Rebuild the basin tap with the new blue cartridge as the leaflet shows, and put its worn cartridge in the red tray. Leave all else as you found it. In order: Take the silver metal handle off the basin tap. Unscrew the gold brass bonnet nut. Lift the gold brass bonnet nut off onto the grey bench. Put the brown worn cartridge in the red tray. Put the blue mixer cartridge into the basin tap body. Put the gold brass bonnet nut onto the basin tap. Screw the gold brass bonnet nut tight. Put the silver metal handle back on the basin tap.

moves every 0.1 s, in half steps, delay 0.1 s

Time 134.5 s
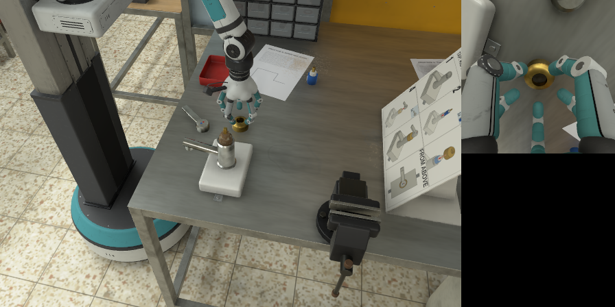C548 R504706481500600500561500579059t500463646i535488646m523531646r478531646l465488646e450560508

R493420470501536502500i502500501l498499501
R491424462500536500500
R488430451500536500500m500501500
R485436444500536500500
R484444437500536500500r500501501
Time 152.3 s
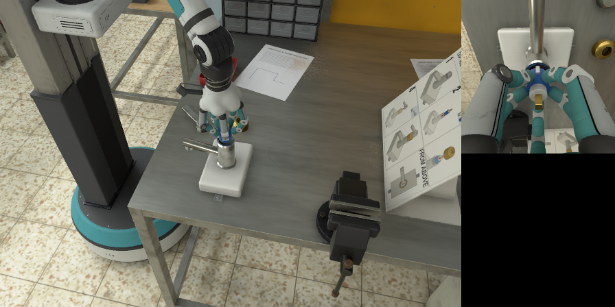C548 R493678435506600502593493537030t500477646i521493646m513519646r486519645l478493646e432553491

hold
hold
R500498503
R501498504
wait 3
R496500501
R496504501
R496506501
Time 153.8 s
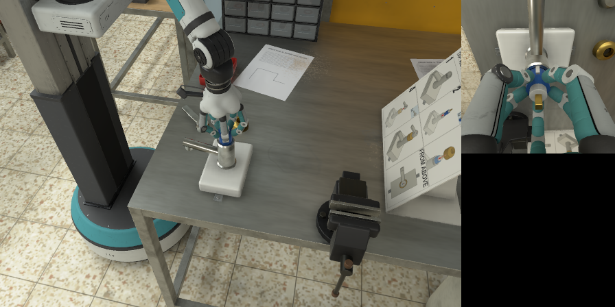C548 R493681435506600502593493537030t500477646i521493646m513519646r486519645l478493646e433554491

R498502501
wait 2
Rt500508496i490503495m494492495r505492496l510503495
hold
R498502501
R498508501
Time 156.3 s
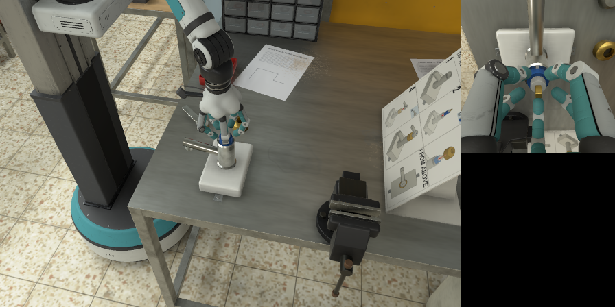C548 R493679435506600502593493537045t500469646i528491646m518525646r482525646l471491646e433554491

R501458514500492500500r495507501
R503472528498486501500m503504500
R510480550498476501500
R515488569498468501500
R518498582497464500500
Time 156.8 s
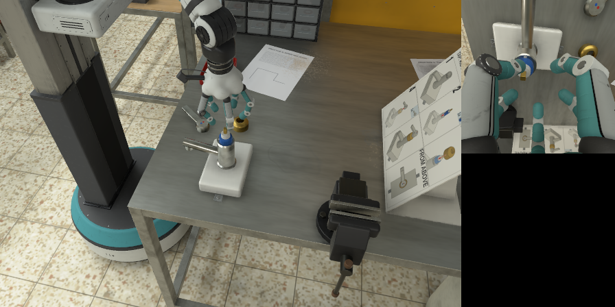C548 R495671443506600502586494550065t500459647i539487647m524533646r476533647l461488647e431548496

R517508585496464501500
R517518585497464502500
R518526579498462501500
R516538573498462501500
R514548570500462503500
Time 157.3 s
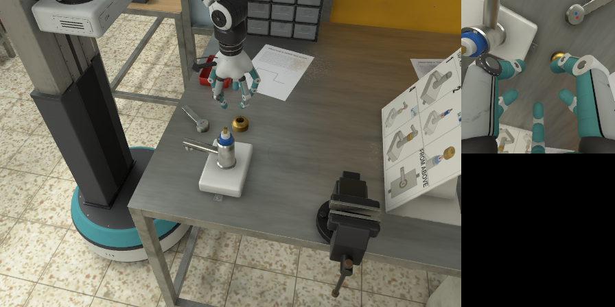C548 R500676466504600501564497577066t500459647i539487647m524533646r476533647l461488647e434544506

R512556561500462503500
R510566553498464501500
R508574540498464501500
R505576529500464500500
R503568518500468500500
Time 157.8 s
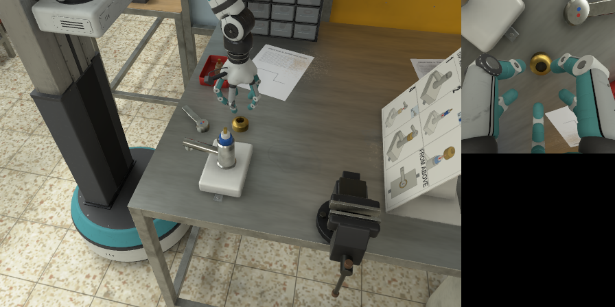C548 R503694480501600500533499595066t500459647i539487647m524533646r476533647l461488647e444551509

R500558510498474501500
R498542504500480500500
R498528501499486498500
R497512500
R497502500
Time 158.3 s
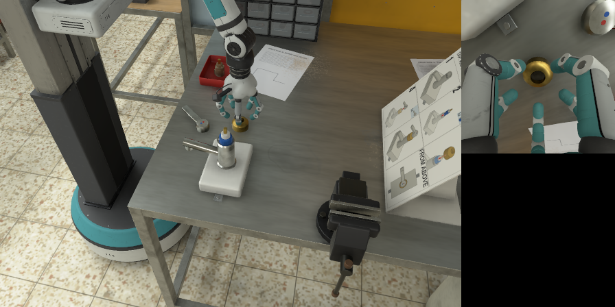C548 R504707482500600500513500599066t500459647i539487647m524533646r476533647l461488647e451560508

hold
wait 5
R499512498t500501500i499500500m499499500r500499500l501500500
R499528498
R497536500
R500536500
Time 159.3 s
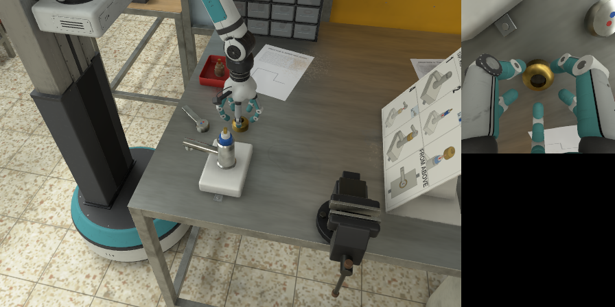C548 R504710482500600500513500599065t500460647i538487647m524533646r476533647l462488647e452563507

R500532500
R497524500
R497512500
hold
hold
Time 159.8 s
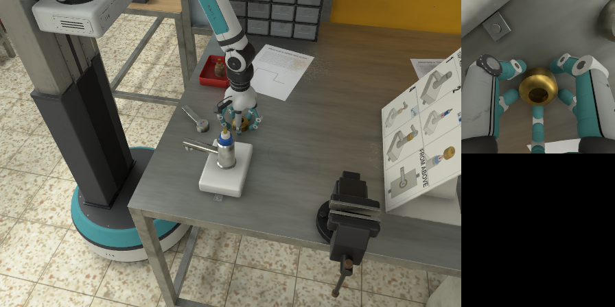C548 R504718482500600500513500599064t500460647i538487647m523532646r476532647l462488647e455569506

hold
Rt500504500i496501500m499498500r502498500l503501500
Rt500506500i495502500m498497500r503496500l505501500
Rt500506500i495502500m498497500
Rt500504500i496502500m498497501r503496500l505501500
Ri497501500m498497501l503501500
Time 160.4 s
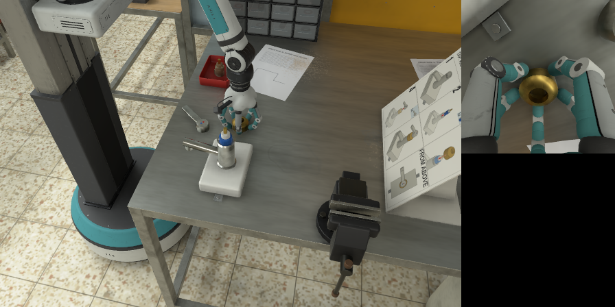C548 R504718482500600500513500599055t500466647i533489647m522530646r479529647l466489647e455569506

Rt500504499i496501499m498498499r502497499l503501499
Rt500509497i490503496m494492496r506492496l509503496
Rt500511495i486505494m492490494r508489494l513505494
R497488500t500508496i489503495m495492496r506491496l510503496
R497468500500498500500t500506497i491503496m496494497r505493497l508502497
R498444497500492500500t500507497i490503496m496493497r506492496l509502497
R496420495500482500500t500510496i487504495m493490496r508489495l512504495
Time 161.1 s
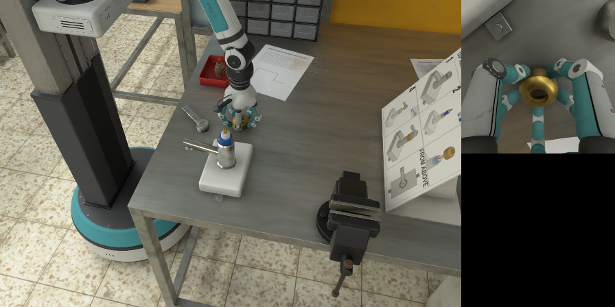C548 R504715482500600500512500599050t500468646i531490646m520527646r480527646l469490646e454566506

R495404486500476500500t500512496i484505494m492488495r509487494l515505494
R493398478501474502500r509486494
R490398464501472502500
R488404451501472502500t500511496i485504494m492489495r508487494l514504495
R484414437500472500500t500509496i487504495m493491496r507489495l512503496
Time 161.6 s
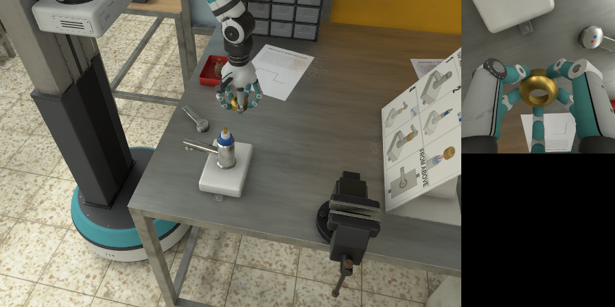C548 R503691477500600500491500600049t500468646i531490646m520527646r481527646l469490645e443551509

R480424425500472500500i488503495m494492496r506490495l511503496
R477438414500472500500t500508497i489503496m495493497r506491496l510503496
R475452405500472500500t500507497i490503496l509503496
R477468404500474500500
R478482409500476500500
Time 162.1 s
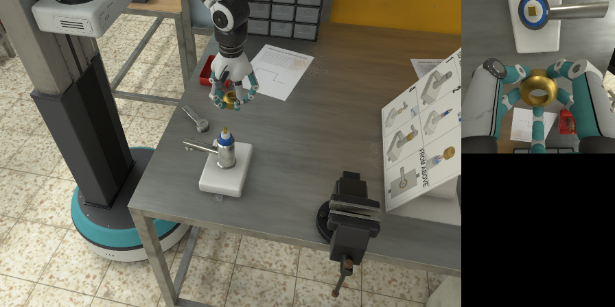C548 R498672456500600500464500593050t500468646i531490646m519527646r480527646l469490646e434545503

R479494420498480501500t500508497i489503495m495492497r507490496l511503496
R483504438498484501500t500509497i487504495m494491497r507489496l512503496
R488516461500488500500t500510496m493491496r508488495
R494524482500492500500
R496532495t500509496m494491496r507489495
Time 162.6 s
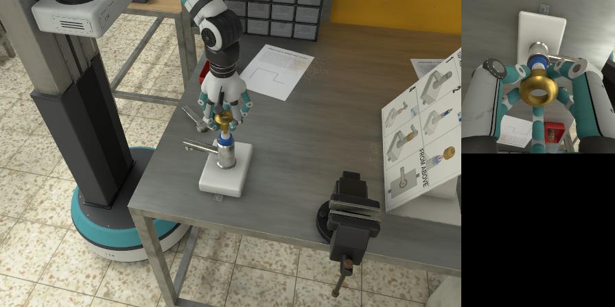C548 R493672436500600501448499586050t500468646i531490646m519527646r480527646l469490646e433551494

R497540500
R498538501t500508497i488503496m495492497l511503496
R498528501
R498518501
R497514502
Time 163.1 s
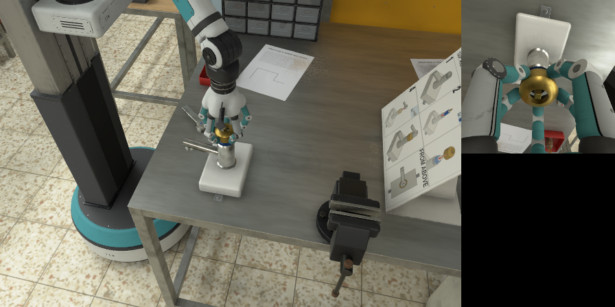C548 R493682435500600501447499585050t500468646i531490646m520527646r480527646l469490646e435556491

R497512502
R498512501
R498508501
hold
R497502502
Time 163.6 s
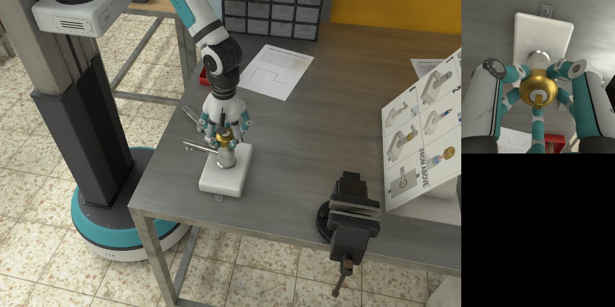C548 R493686435500600500447500585050t500468646i531490646m519527646r480527646l469490646e436558490

Ri489503496m495494497r507490496
hold
R498500501500524500500
R497500502500564500500
R497502502500592500500
R497502502500602500500
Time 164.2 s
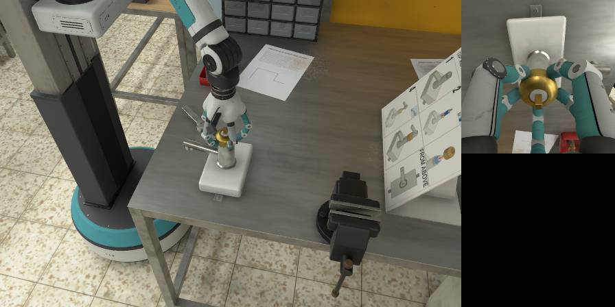C548 R493686435500600500476500597050t500468646i531490646m520527646r480527646l469490646e436558490

R498500501500604500500
R498500501500604500500
R498500501500604500500
R498500501500604500500
R498500501500602500500
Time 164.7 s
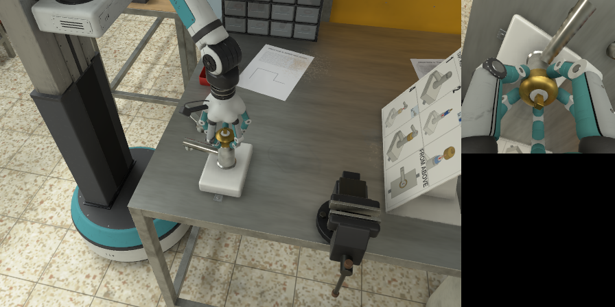C548 R493686435500600500567500574050t500468646i531490646m520527646r481527646l469490646e436558490

R498500501500602500500
R498500501500604500500
R498500501500604500500
R498500501500602500500
R500500500499602498500
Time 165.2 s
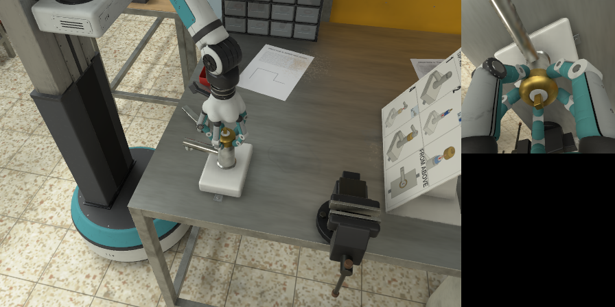C548 R493686435500600500599500486050t500468646i531490646m520527646r481527646l469490646e436558490

R500500500499604498500
R500500500500604500500
R500500500500602500500i488504495m494495498r506489495
R500500500500602500500
R499500498499602498500
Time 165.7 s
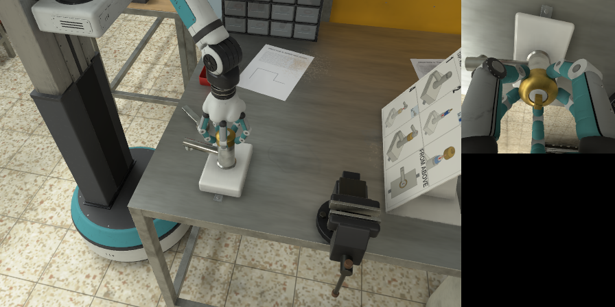C548 R493686436499600500545500411050t500468646i531490646m520527646r480527646l469490646e437558490

R497500500499604498500
R497500500500604500500
R497500500500602500500
R497500500500602500500
R497498500500602500500
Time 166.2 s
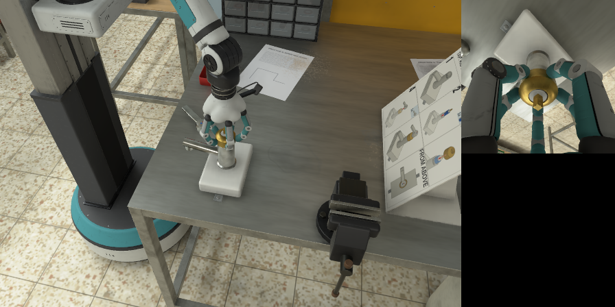C548 R493686436500600500451500413050t500468646i531490646m519527646r480526646l469489646e437558490

R497498500500602500500
R497500500499602498500
R497498500499604498500
R497498500500604500500
R497500500500602500500
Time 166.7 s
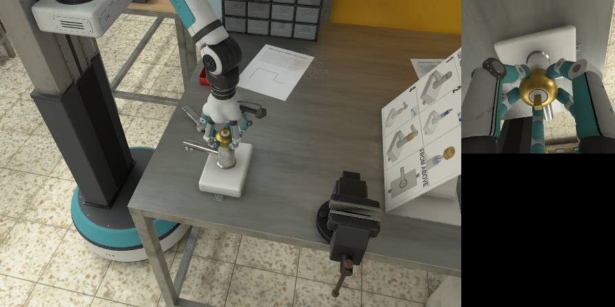C548 R493686435500600500400500492050t500468646i531490646m519527646r480526646l469489646e436558490

R497498500500592500500
R497498500500554500500
R498498501500518500500
hold
hold
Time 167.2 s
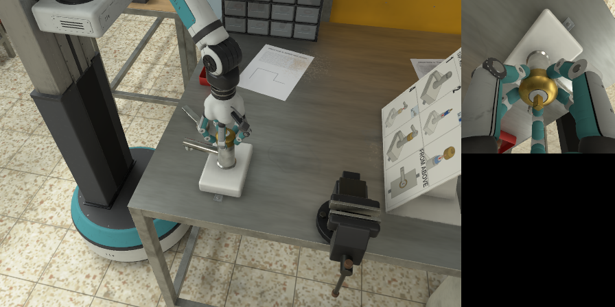C548 R493686435500600500410500544050t500468646i531490646m519527646r480526646l469489646e436558490

R496500501500496500500t500506498i491502497m497496499r505493497l508503497
R496500501500494500500t500502499i497500499m499499499r502498499l503501499
R497498502500492500500t500499500i501500500m501500500r500501500l499500500
R498498501500492500500m501501500
R498498501500492500500t500499500i501500500r500501500
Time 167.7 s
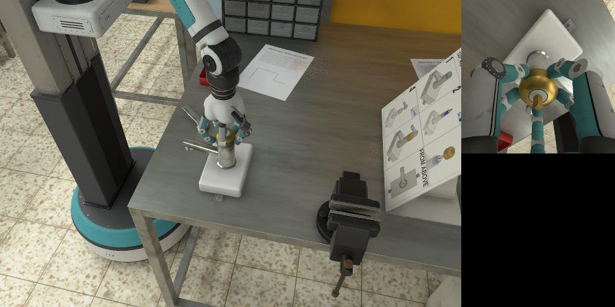C548 R493686435500600500408500540052t500466646i532490646m520528646r479527646l468489646e436558490

R498498501500486500500m501501500r500501500l499500500
R498498501500452500500t500497500i503498500m502503500r499503500l497499500
R498498501500418500500
R498498501500402500500m501501500r499501500l498500500
R498498501500398500500t500498500i502499500r499501500l499500500
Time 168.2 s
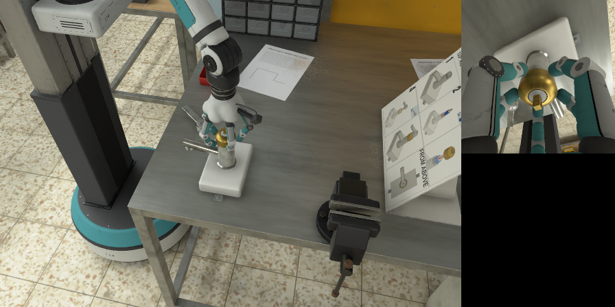C548 R493686435500600500400500496058t500463646i535489646m521531646r478530646l465488646e436558490

R498498501500398500500m501500500
R498498501499398498500l499500500
R498498501499398498500
R497498502500400500500
R498498501500400500500
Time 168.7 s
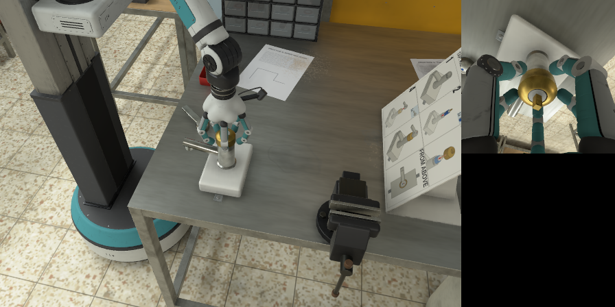C548 R493686435500600500447500415060t500462646i536488646m522531646r477531646l464488646e436558490

R498498501500398500500
R497498500500398500500
R498498501500398500500
R498498501500398500500
R498498501500398500500
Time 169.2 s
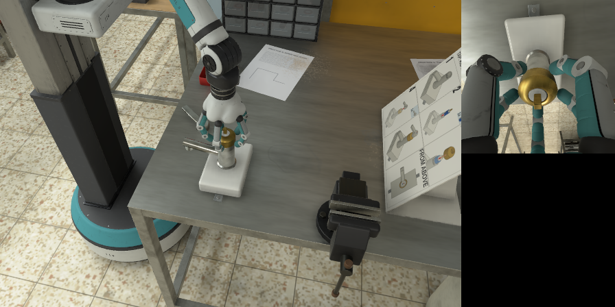C548 R493686435500600500540500408060t500462646i536488646m522531646r477531646l464488646e436558490

R498498501500400500500
R497498502500400500500
R497498502500398500500
R498498501500398500500
R498498501500398500500
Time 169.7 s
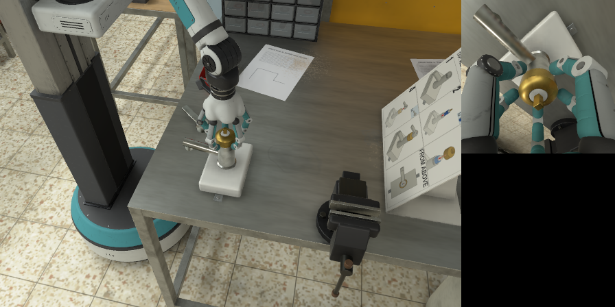C548 R493686435500600500598500481060t500462646i536488646m522531646r477531646l464488646e436558490

R498498501498398501500
R498498501498400501500
R498498501500400500500
R498498501500398500500
R498498501500398500500
